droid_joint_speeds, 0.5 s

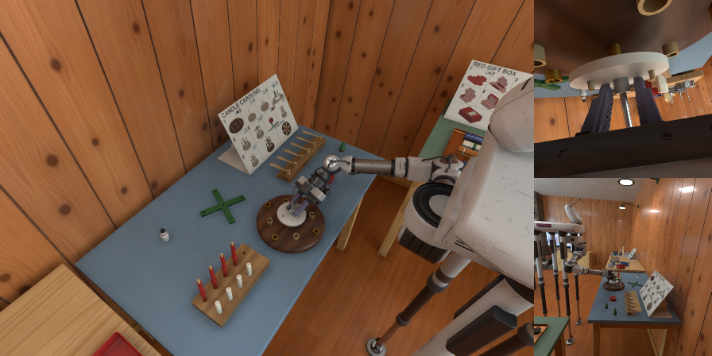R joints 95 77 -107 111 -55 54 -76, 641 -88 86, 24 78 -58, -95 30 0, 27. Torso joints 665. Base. Camera 310 548 990, 40 -57 -72, -82 -58 0

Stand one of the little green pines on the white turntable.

[0.07, 0.04, 0.08, -0.03, 0.08, 0.13, -0.05, 0.50, 0.000, 0.000, 0.000, 0.000]
